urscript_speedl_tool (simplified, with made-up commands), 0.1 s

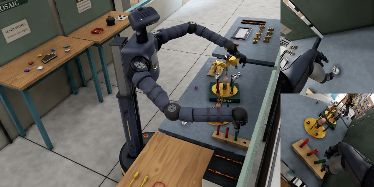R 422 998 985, 14 99 -4, 29 0 96, 23, tips 15 28 125, 24 66 126, 7 66 125, -10 40 66, -22 39 60. L 657 1022 1670, 0 100 0, -97 0 -23, 23, tips 15 -21 125, 15 -73 126, 7 -44 74, -10 -41 66, -21 -40 59. Base. Camera 1103, -6 58 81, 99 11 0

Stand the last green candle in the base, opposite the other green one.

right: speedl(in_tool([0.014, -0.001, 0.094, 0.03, 0.03, 0.03]), a=5)
right: rq_move(193)
right: set_thumb([0.000, 0.000, 0.000])
right: set_index([0.000, 0.000, 0.000])
right: set_middle([0.000, 0.000, 0.000])
right: set_ring([0.000, 0.000, 0.000])
right: set_little([0.000, 0.000, 0.000])
left: speedl(in_tool([0.000, 0.000, 0.000, 0.00, 0.00, 0.00]), a=5)
left: rq_move(194)
left: set_thumb([0.000, 0.000, 0.000])
left: set_index([0.000, 0.000, 0.000])
left: set_middle([0.000, 0.000, 0.000])
left: set_ring([0.000, 0.000, 0.000])
left: set_little([0.000, 0.000, 0.000])
set_base([0.000, 0.000, 0.00])
